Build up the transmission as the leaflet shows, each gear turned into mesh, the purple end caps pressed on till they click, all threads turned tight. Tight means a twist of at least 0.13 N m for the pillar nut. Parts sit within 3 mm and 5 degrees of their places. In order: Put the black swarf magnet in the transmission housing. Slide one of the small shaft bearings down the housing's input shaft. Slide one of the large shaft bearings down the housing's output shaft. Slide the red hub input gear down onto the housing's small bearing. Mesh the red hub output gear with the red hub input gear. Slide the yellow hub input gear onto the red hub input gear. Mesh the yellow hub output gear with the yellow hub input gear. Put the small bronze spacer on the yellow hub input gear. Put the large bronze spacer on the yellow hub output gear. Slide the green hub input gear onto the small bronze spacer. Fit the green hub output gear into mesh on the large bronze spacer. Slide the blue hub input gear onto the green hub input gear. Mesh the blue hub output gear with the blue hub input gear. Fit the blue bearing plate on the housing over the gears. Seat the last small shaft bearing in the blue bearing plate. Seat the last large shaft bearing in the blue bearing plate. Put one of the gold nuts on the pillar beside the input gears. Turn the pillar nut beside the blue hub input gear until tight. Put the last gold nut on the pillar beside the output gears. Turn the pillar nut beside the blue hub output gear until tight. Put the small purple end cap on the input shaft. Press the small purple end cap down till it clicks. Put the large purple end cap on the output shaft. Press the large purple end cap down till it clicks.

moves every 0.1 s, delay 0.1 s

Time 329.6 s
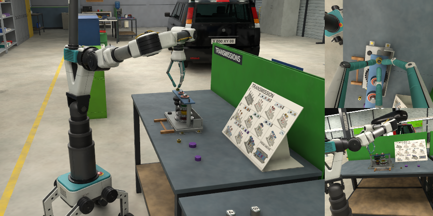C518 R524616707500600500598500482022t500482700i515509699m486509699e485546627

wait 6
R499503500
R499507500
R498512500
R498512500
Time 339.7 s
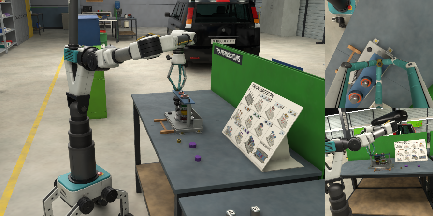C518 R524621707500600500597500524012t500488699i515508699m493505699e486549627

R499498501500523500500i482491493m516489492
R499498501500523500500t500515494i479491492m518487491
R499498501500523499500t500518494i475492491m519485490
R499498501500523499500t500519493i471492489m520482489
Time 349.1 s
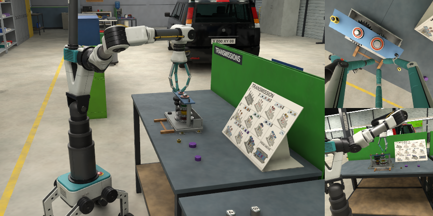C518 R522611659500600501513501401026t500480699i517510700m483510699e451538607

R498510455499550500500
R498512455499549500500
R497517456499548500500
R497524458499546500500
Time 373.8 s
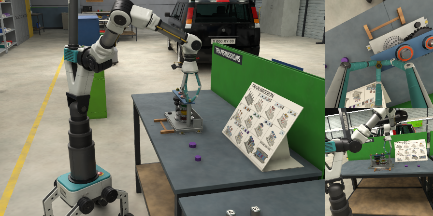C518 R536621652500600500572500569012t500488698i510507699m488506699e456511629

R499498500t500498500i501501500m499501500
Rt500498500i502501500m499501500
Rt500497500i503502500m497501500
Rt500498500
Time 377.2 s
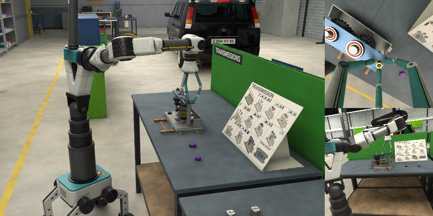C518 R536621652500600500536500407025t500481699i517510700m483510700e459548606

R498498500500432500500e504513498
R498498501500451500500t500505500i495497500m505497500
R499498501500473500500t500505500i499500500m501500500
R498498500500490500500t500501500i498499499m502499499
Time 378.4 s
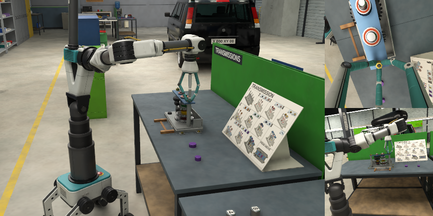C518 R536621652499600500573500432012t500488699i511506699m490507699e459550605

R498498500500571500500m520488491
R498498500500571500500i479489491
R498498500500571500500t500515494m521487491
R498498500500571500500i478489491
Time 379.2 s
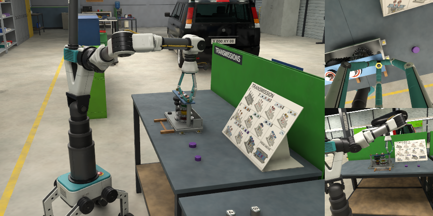C518 R536621652500600500437500422011t500488698i511506699m490506699e458542607

R498498500500571500500
R498498501500571500500
R498498501499571500500e501485508
R498498500500571500500
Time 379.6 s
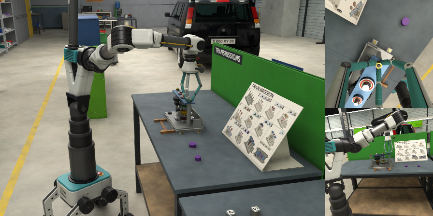C518 R536622652500600500400500501011t500488698i511506699m489506699e457535610

R498498501500571500500
R498498500500572499500
R498498501500572500500
R498498501500572500500
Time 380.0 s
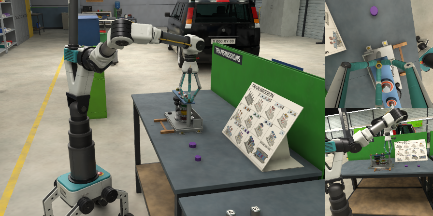C518 R536622652500600500424500566011t500488698i510506699m489506699e456530613

R498498501500571500500
R498498501500571500500
R498498501500571500500e503479519
R498498500500571500500
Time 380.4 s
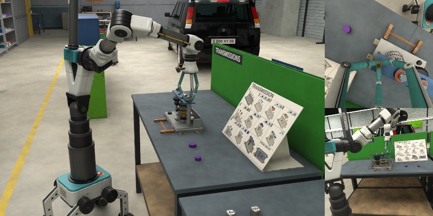C518 R536622652500600500495500600011t500488698i510506699m489506699e456522619

R498498500500571500500
R498498500500559500500t500509497i488493495m513493495
R498498501500538499500t500499500i500499500m500499500
Rt500499500i501500500m499500500
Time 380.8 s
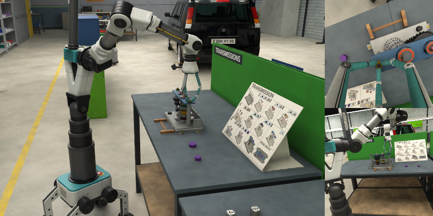C518 R536622652500600500567500574012t500488698i510506699m489506699e456513627

R498498500t500499500i501501500
R499498500500501500500t500498500i501501500m499500500
Rt500498500i502501500m499501500
Rt500497500i503502500m497501500
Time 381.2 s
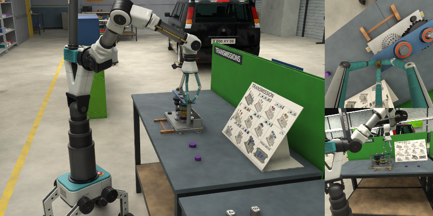C518 R536622652500600500578500563016t500485699i512507699m487507700e456511629

Ri503502500m497502500
hold
Rt500499500
Rt500499501i501501500
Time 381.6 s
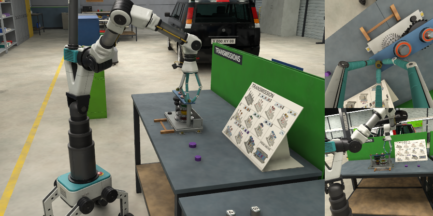C518 R536621652500600500578500563024t500482699i516509699m483509700e456511629

R498499500
R498499500500488500500
R498499500500467500500
R498499500500446500500e503527475
R499498500500434500500t500499500
R499499500500430500500
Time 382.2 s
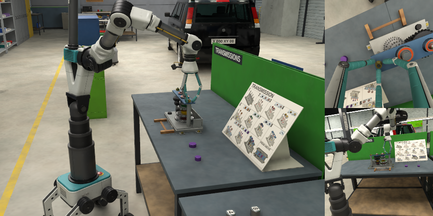C518 R536622652500600500557500582025t500481700i517510699m483509700e456515625

R499498500500429500500m500501500
R499499500500429500500
R498498500500429500500
R498499500500429500500
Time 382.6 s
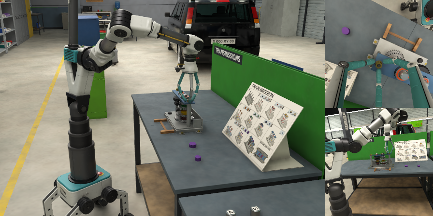C518 R536622652500600500481500598026t500480700i517510699m484510700e456524617

R498498501500429499500
R499498501500429499500
R499498500500429499500
R499499500499429500500e506526489
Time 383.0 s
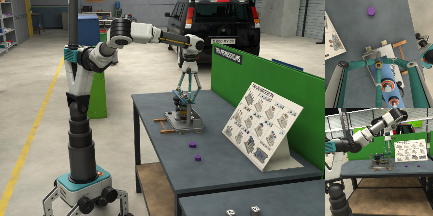C518 R536621652500600501416500555026t500480700i517510699m484510700e456532612

R499499500499429500500
R498499500499429500500
R498498500500429500500
R498498501500429500500
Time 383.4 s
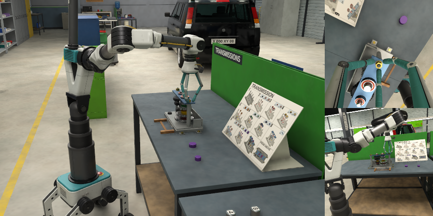C518 R536622652500600500405500468026t500480700i517510699m484510700e457540608

R498498500500428500500
R499499500500428500500
R499499500500428500500
R499499501500429500500e505518496
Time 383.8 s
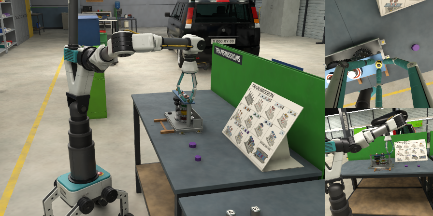C518 R536621652500600500449500414026t500480700i517510699m484510700e458544607

R498498500500429500500
R498498501500429500500
R498498500500429500500
R498499500500429500500t500506500i496498500m505497500
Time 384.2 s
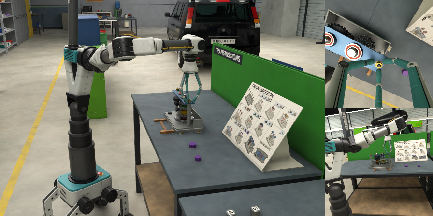C518 R536621652500600500527500404026t500480700i517510699m484510700e458548606

R498499501500429500500
R499499500500441500500t500506500i496498500m505497500
R499498501500462500500t500506500i500499500m501499500
R499499500500482500500t500502500
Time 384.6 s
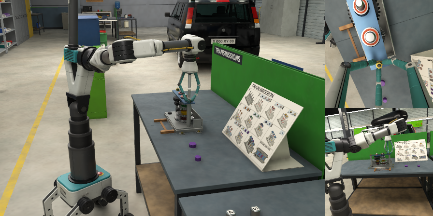C518 R536622652500600500587500450017t500486700i513508700m487507700e459551605

Rt500507497i491495497m510494496e503506500
R499499500t500514494i482490493m520489492
Rt500520492i476487490m526486488
Rt500516494i481490492m521488491
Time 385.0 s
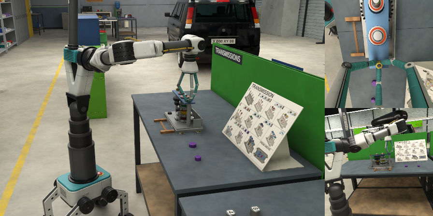C518 R536622652500600500594500465012t500488699i512506699m488506700e459552605

R499498500500504500500t500519493i478488490m524486489
R499498500500523500500
R499498500500544500500t500513495i485492494m517490493
R499498500500561500500t500515495i483491493m519489492
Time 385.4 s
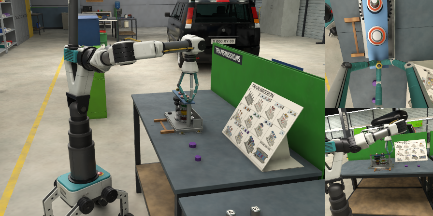C518 R536622652500600500591500459011t500489699i511506699m489506699e459552605

R499498500500568499500t500513495i485492494m517490493
R499498500500570499500e499493502
R498498500500571499500t500514495i484492493m518490492
R499498500500571500500t500516494i481491492m520488491
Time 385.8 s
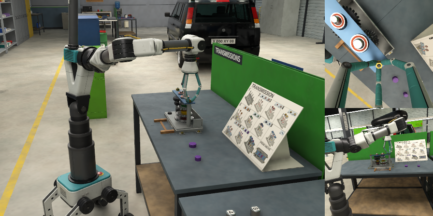C518 R536622652500600500542500409012t500488699i511506699m489506699e459549606

R499498500500571500500t500513495i485493494m517490493
R499498500500571500500
R498498500500571500500t500515494i482491492m519489491
R498498500500571500500t500513496i484492494m516489493e500489504
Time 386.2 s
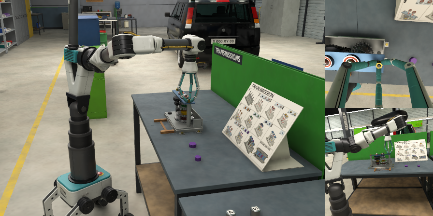C518 R536622652500600500464500407012t500488699i511506699m489506699e458545607

R498498500500571500500
R498498500500570499500m516490493
R498498500500570499500t500513495
R498498500500571500500
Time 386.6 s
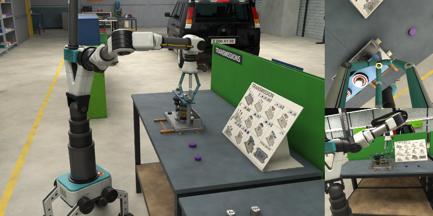C518 R536622652500600500408500460012t500488699i511506699m489506699e457540608

R498498500500571500500e501486508
R498498500500571500500
R498498500500568500500t500514495i483492493m517489493
R498498500500556500500t500513495i484493493m515489493
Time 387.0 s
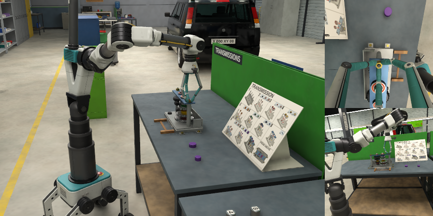C518 R536622652500600500412500547012t500488699i511506699m489506699e456533612

R498498500500542500500t500514495i483492493m517488493
R498498501500531500500t500513495i484493493m516489493
R498498500500526500500
R498498501500524500500m515489493
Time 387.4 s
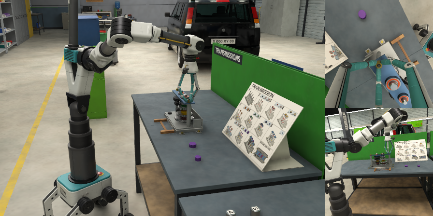C518 R536622652500600500441500581012t500488699i511506699m489506699e456529614

R498498501500524500500
R498498501500524500500
R498498500499524500500t500515495i483493493m516488493
R498498500500524500500t500516494i480492492m518487492
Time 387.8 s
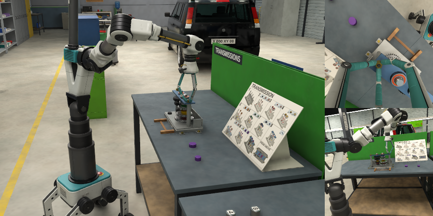C518 R536622652500600500466500594012t500488699i512505699m489506699e456526616

R498498500500524500500t500518493i477491490m520485490
R498498500500524500500t500519493i476490490m521483490
R498498501500524500500i476491490e503497504
R497498501499524500500m520482490
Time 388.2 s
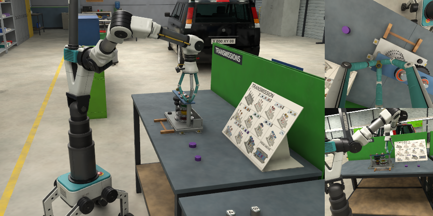C518 R536622652500600501492499600012t500488699i512504699m490507699e456523618

R497498501500524500500i474493490m519481490
R497498501500519500500
R497498501500514500500i473494489m517480490
R497498501500510500500
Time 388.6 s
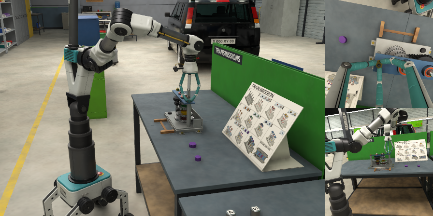C518 R536622652500600500518500598012t500488699i513503699m491507699e456521620

R497498501500509500500i473495489m517479490
R498498500500499500500
Ri472496489m516478490
hold
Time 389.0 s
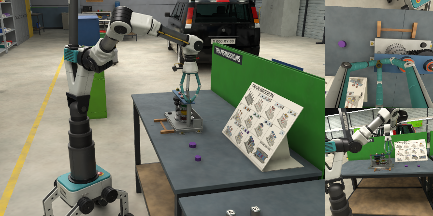C518 R536622652500600500527500596012t500488699i513503699m491508699e456520621

Rm516477490
hold
R498498501500499500500t500514495i480494492m512483493
R498498501500493500500t500505498i493499498m504494498
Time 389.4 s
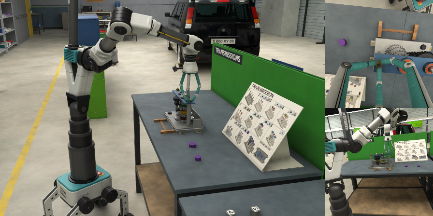C518 R536622652500600500523500597012t500488699i513504699m491507699e456520620

R498498501500487500500t500499500i500501500m500501500
R498498500500488500500t500499500i501501500m499501500
R498496499500492500500t500499500i501501500m499501500
R499487496500496500500t500498500i502501500m498501500
